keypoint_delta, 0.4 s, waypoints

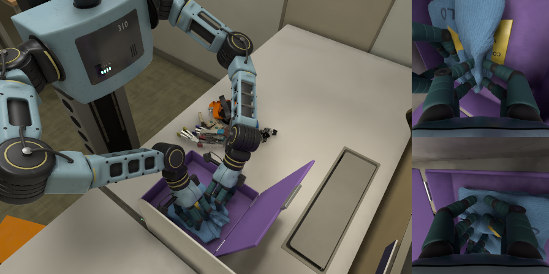R -25 776 347, 32 88 -35, -72 47 52, 11, tips 19 -14 131, 19 14 131, -19 12 130, -19 -14 131. L 28 782 403, -33 85 -41, 53 53 67, 6, tips 19 9 127, 19 -13 130, -19 -11 129, -19 8 128. Base. Camera 1563, 0 77 64, 100 0 0

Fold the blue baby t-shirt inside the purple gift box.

R500503500503497497497501502t500500500i500500500m500504502r500500500 L500500500497498496504504505t500480488i500539471m500536474r500468476 B500500500
